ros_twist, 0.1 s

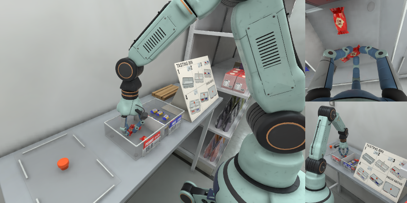R 394 105 34, -1 2 -100, 76 64 0, 21, tips 0 -18 147, 15 9 146, -18 11 147. Base. Camera 104 464 413, 42 -78 -47, -85 -52 8

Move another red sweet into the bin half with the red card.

twist: {linear: {x: -0.006, y: 0.002, z: -0.016}, angular: {x: 0.00, y: 0.00, z: 0.00}}
gripper: {position: 0.006}
thumb: {thumb_x: 0.000, thumb_y: 0.000, thumb_z: 0.000}
index: {index_x: 0.000, index_y: 0.000, index_z: 0.000}
middle: {middle_x: 0.000, middle_y: -0.012, middle_z: -0.007}
cmd_vel: {linear: {x: 0.000, y: 0.000}, angular: {z: 0.00}}
